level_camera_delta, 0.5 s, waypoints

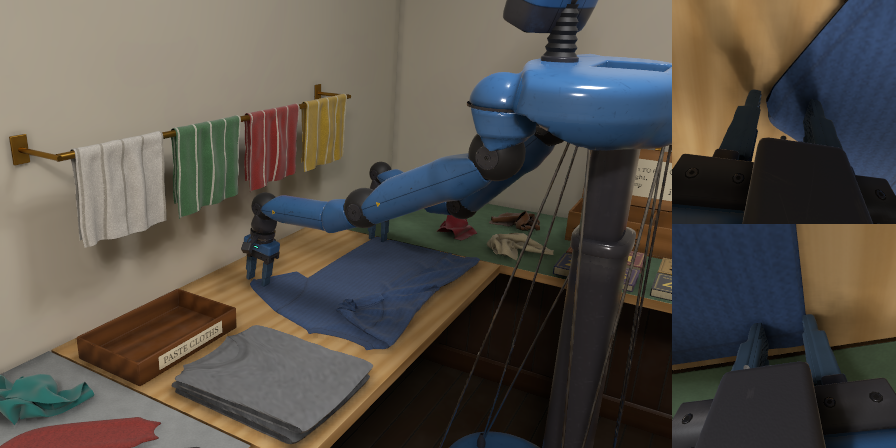R 158 754 2027, 0 100 0, -85 0 53, 36. L -207 749 1656, -12 99 8, 84 14 -53, 44. Base. Camera 769, 1 33 94, 100 -2 0

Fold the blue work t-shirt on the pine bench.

R500505500 L499504500 B500500500
